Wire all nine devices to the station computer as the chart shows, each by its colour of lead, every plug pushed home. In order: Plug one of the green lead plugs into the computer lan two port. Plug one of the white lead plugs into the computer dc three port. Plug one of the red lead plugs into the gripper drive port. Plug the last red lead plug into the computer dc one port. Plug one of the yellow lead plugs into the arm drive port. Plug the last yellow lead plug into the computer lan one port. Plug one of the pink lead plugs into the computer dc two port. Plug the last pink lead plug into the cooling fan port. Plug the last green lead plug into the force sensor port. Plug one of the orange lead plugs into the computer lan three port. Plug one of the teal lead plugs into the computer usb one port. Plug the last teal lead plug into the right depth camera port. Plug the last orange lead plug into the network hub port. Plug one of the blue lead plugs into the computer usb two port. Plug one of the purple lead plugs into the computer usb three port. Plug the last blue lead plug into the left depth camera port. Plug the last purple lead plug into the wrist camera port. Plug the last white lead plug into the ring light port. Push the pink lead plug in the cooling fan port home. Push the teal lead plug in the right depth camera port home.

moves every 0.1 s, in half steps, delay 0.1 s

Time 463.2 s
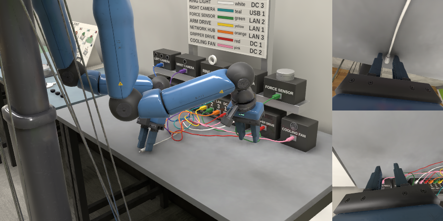C522 R556634511519594529417500555034e467596498 L471663558471591469574501433026e410595581

hold
hold
hold
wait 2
L499488496500494500500
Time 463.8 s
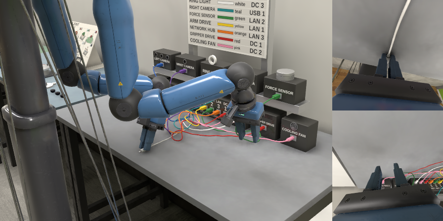C522 R556634511519594529417500555034e467596498 L471663558471591469574501433011e410595581

L500468492500484500500
L511456484500466500500
L528454477500446500500
L538460476500436500500
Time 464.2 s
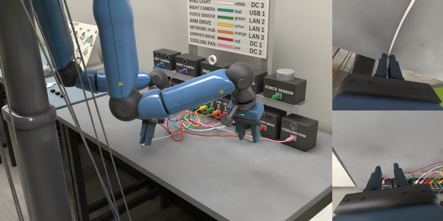C522 R556634511519594529417500555034e467596498 L474655554480591463589501454011e406596581

L544468478498434499500
L543472482498432499500
L538472491500430500500
L532470503501432498500
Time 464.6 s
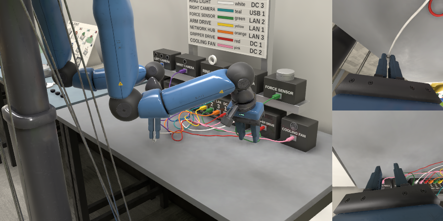C522 R556634511519594529417500555034e467596498 L484648550502591458600501505011e403596581

L525466514501432498500
L523464521500432500500
L527462527500432500500
L531460530500432500500
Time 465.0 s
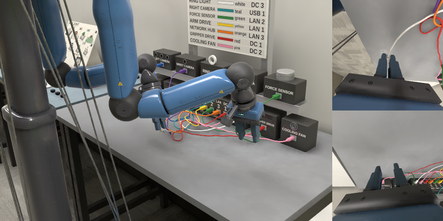C522 R556634511519594529417500555034e467596498 L490640555523591465584500555011e397596581

L534458531500432500500
L538460532500432500500
L542460534500432500500
L543462536500432500500
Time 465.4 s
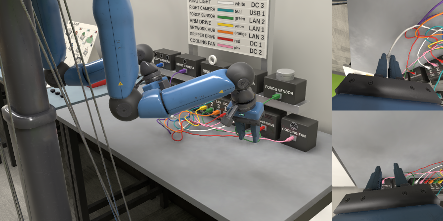C522 R556634511519594529417500555034e467596498 L498631562538591481545500590011e399596581

L546468541500432500500
L547470552500432500500
L543472565500432500500
L539474580502432501500
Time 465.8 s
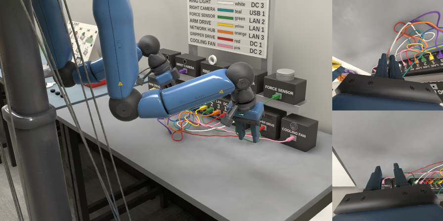C522 R556634511519594529417500555034e467596498 L508624574542591502493500600011e408595580

L535474594502434501500
L528478600500440500500
L524484601500446500500
L520488587502456501500
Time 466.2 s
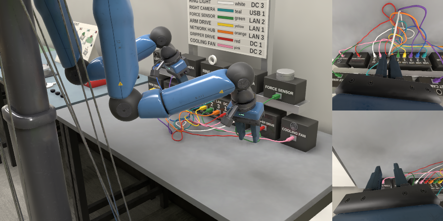C522 R556634511519594529417500555034e467596498 L515620596536591521449500586011e419594582

L514490565502470501500
L509494538501482498500
hold
hold
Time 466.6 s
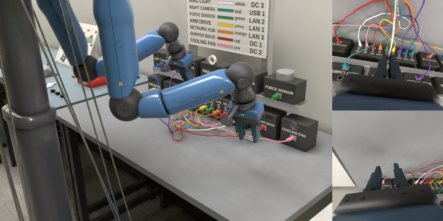C522 R556634511519594529417500555034e467596498 L518618605533591527436500577011e423592583

hold
hold
L515502513
L530504526
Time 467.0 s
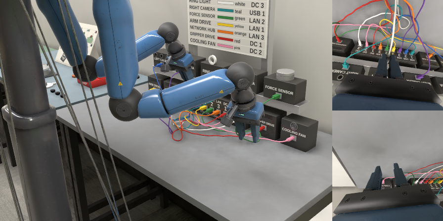C522 R556634511519594529417500555034e467596498 L519619606533590527436500577011e424592584

L538504532
L542502535
L543502536
L542502535
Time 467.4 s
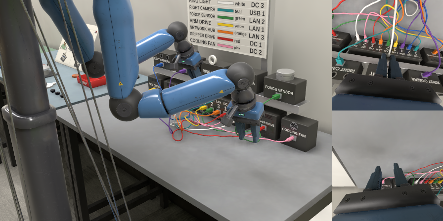C522 R556634511519594529417500555034e467596498 L528620614533591527436500577011e433589587

L535502529
L527500523
L515498513
hold
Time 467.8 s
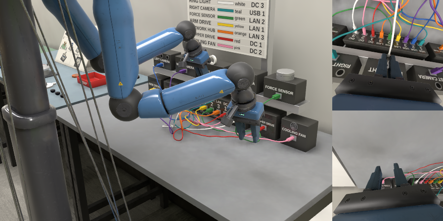C522 R556634511519594529417500555034e467596498 L534620619533591527436500577011e439586589

hold
hold
hold
L500500506
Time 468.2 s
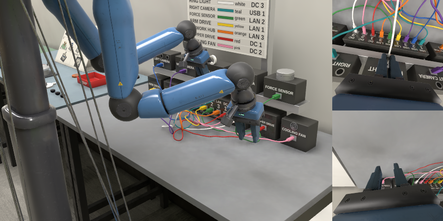C522 R556634511519594529417500555034e467596498 L534620619533590527436500577011e439586589

L503500511501500502500
L507500511
L510500509500500500500
L512500510
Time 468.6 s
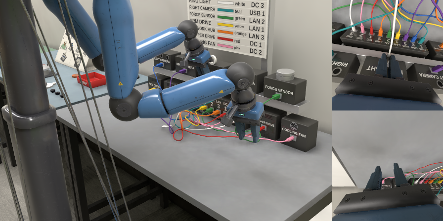C522 R556634511519594529417500555034e467596498 L536620621532591527436499577011e440585590

L515498513
L518498516
L522500517
L518500516
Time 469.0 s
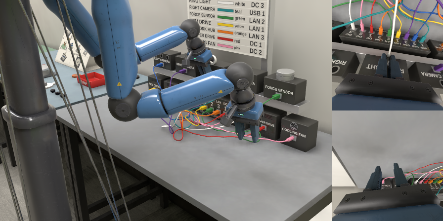C522 R555634511519594529417500555034e467596498 L537620623531591526436499577011e443583591

L513498512
L507498506
L498498499
L497498497
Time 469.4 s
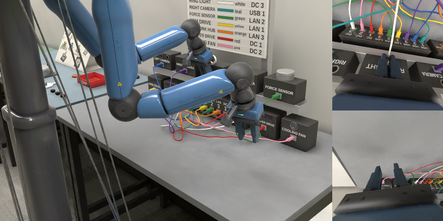C522 R556634511519594529417500555034e467596498 L537620623532591527436499577011e442584591

hold
hold
hold
hold
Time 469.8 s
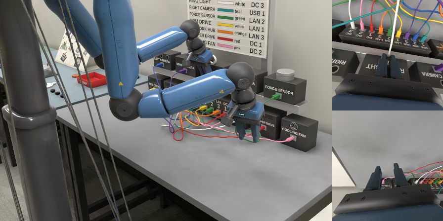C522 R556634511519594529417500555034e467596499 L537620623532591527436499577011e442584591

R500500500500500500494 L498498499500500500523
hold
hold
R498498499500500500504
hold
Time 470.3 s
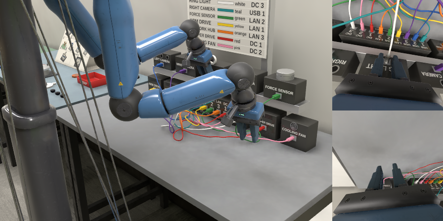C522 R556634511519594529417500555028e467596498 L537620622532591527436500577034e442584590

hold
R508502507502502501500 L493492494
R524508518506506502500 L482478484
R547514533510512503500 L465464479500502500500
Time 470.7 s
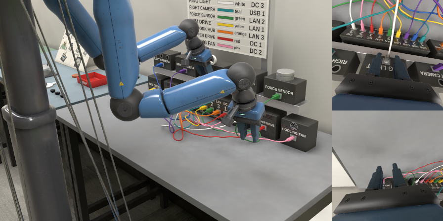C522 R558635513519594530418498557028e469596498 L535618621532591527436500577034e440585590

R567520547515518505500 L442454478500506500500
R579526557519524506500 L419464490501512502500
R584528563520528508500 L402488514501518504500
R578528559516524509500 L392506534500520506500
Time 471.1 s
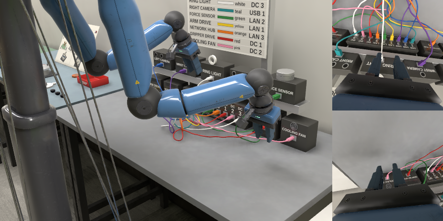C522 R575641525520590539429486569028e484594499 L518611619534591525443498582034e428591588

R567526554512518508500 L389516544500520506500
R554524543507512504500 L391518544500520506500
R543522536504506501500 L389518544500516508500
R535520529502502501500 L387518543500512508500
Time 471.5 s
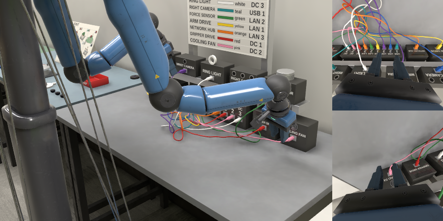C522 R588647535520588542437479575028e497591502 L494614629532592520456496590034e410595587

R529518523 L389520542498510508500
R519512514500502500500 L391520543498508508500
R508504507 L389518544498504506500
R500500500500500500500 L388518546496502505500
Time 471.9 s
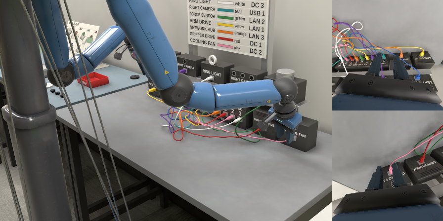C522 R592649539520588542438478575028e502589503 L469618639530594516462496592034e397596581

L390516546495500503500
L391516549
R500500500 L395516552498496501500
L398514555498496499500
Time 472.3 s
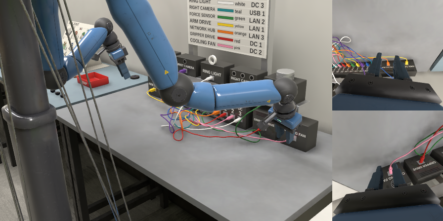C522 R592649539520588542438478575028e502589503 L445622649529595513461499592034e395596575

L404512555501498498500
L419510549501498498500
L441506537501498498500
L466502523
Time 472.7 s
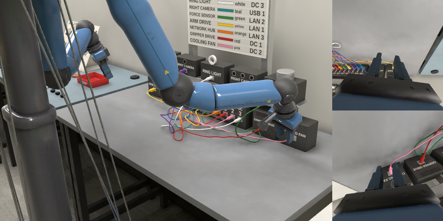C522 R592649539520588542438478575028e502589503 L428624659532594513460500592034e397596577

L486502511502500501500
hold
hold
hold
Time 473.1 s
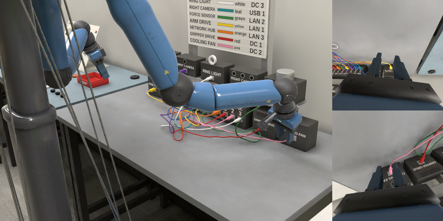C522 R592649539520588542438478575028e502589503 L426624661531594514461500592034e398596578

R507506511
R513512519
R516516524
R516518524
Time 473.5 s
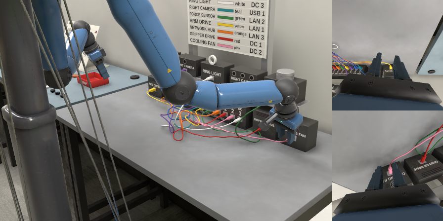C522 R594652542520588542438478575028e505587505 L426624661531594514460500592034e398596578

R516514522
R515514519
R518510518
R514506515
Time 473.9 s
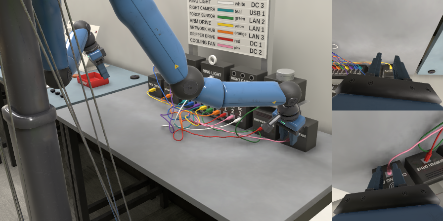C522 R598655547520588542438478575028e511584507 L426624661531594514460500592034e398596578

R508502509
hold
hold
hold
R500500500500500500472
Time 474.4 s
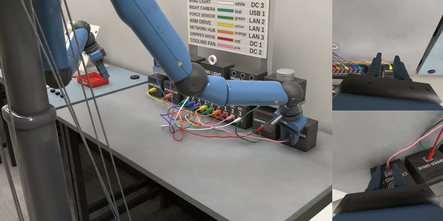C522 R599656548520588542438478575028e512584508 L426624661531594514460500592034e398596578

hold
hold
hold
hold
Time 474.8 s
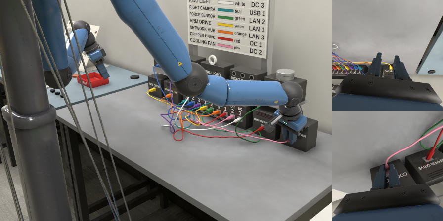C522 R599656548520588542438478575011e512584508 L426624661531594514460500592034e398596578

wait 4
R505498504
R508498507
R514500508
R516500511
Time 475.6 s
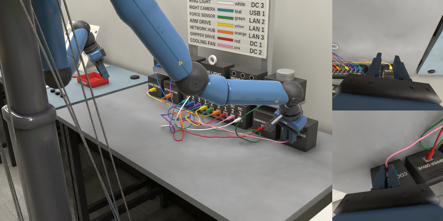C522 R599656548519589542438478575011e514582508 L426624660532594514461500592034e398596578

R516500511
R514500508
R506500502
R499500496
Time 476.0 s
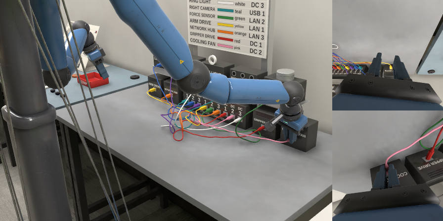C522 R600656548518589542437478575011e513583508 L426624660532594514460499592034e397596578

R497500497
R497500497 L498498499
hold
hold
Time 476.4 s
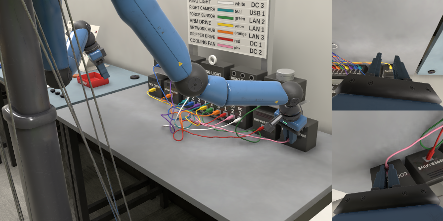C522 R600656548520588542437478575011e512584508 L426624661531594514460500592034e398596578

R499498498500500500523
hold
hold
R497498497
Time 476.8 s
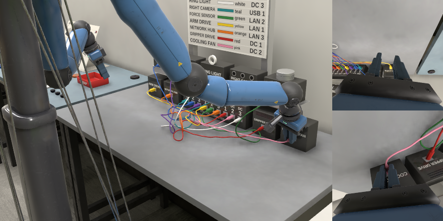C522 R600656548520588543437478575011e512584508 L426624661531594514460500592034e398596578

hold
hold
R499498498
R491488489
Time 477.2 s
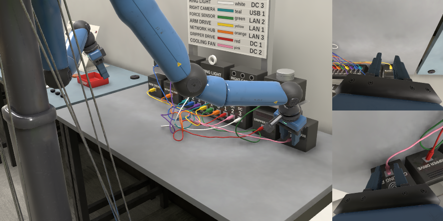C522 R599655547520588543438478575034e511584507 L426624660531594514460500592034e398596578

R478476475501500498500
R463462462
R449450453
R437440458498500499500
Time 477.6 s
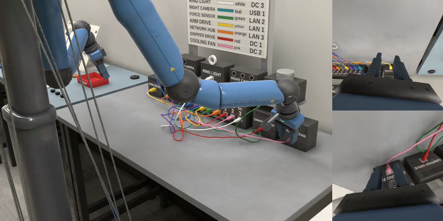C522 R593649541521588543437479575034e500590503 L426624661531594514460500592034e398596578

R431434473496500499500
R427428493495500496500
R422426510493500496500
R420426522492500498500
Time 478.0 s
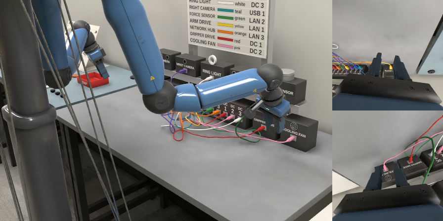C522 R578633536523589540437483576034e484594501 L426624661531594514460499592034e398596578

R421428533492498498500
R424436546492498498500
R428446558492498498500
R435456570493498496500
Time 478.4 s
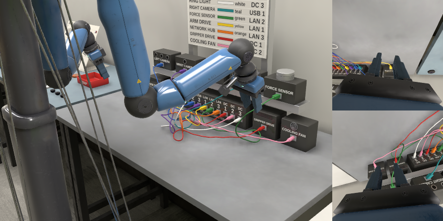C522 R561618544526591534437490577034e475596501 L426624661531594514460499592034e398596578

R444468583493498496500
R453476593493498496500
R465482596495498494500
R481490590497500495500
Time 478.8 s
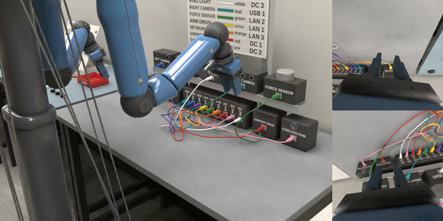C522 R549611563529591529435497576034e476595505 L426624661531594514460499592034e398596578

R497496580499502496500
R515504563
R526510545501500498500
R530510534
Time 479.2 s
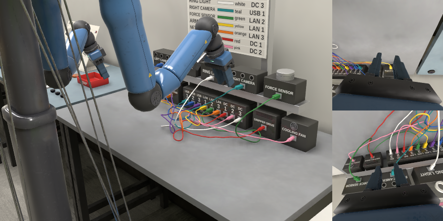C522 R550612579532591527436500577034e481594513 L426624661531594514460500592034e398596578

R526508525
R516504511
hold
hold
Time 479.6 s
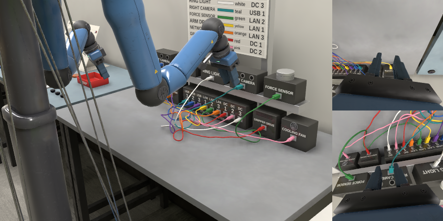C522 R554613584533591527436500577034e484593516 L426624661531594514460500592034e398596578

hold
R500500500
hold
R505504506
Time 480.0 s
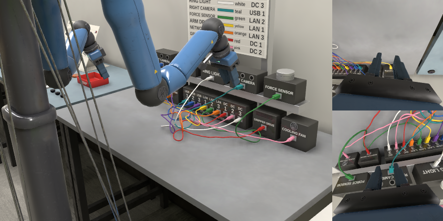C522 R554613583533590527436500577034e484593516 L426624661531594514460500592034e398596578

R512510514
R517514520
R519516520 L500500500
R519518520
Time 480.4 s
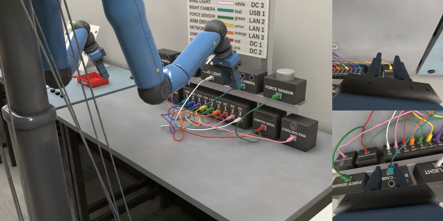C522 R558616587533591527436500577034e486592518 L426624661531594514460500592034e398596578

R519516520
R518516518498500499500
R517514513
R512510510500500500500
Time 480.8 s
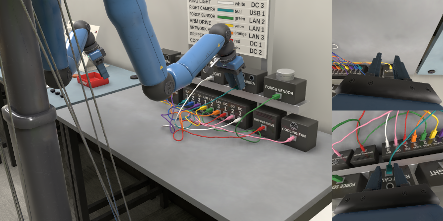C522 R562620591533591526436501577034e489590521 L426624661531594514460500592034e398596578

hold
hold
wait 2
R500500500500500500466
hold
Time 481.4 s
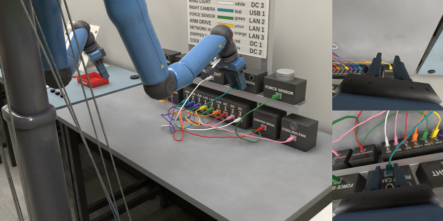C522 R562621592532591527436500577034e490590522 L426624661531594514460500592034e398596578

hold
hold
hold
hold
hold
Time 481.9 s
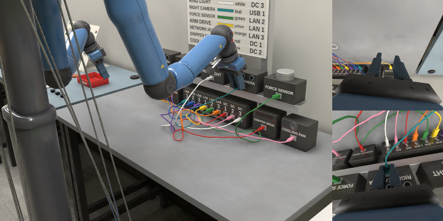C522 R563621592533591527436500577015e490590522 L426624661531594514460500592034e398596578

hold
hold
R505498506
R508498509
R513498512
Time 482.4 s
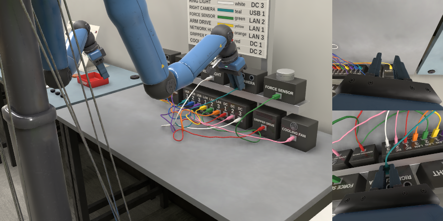C522 R563621592532591526436500577015e490590522 L426624660531594514460499592034e398596578

R516500515
R515500513
hold
R505500504
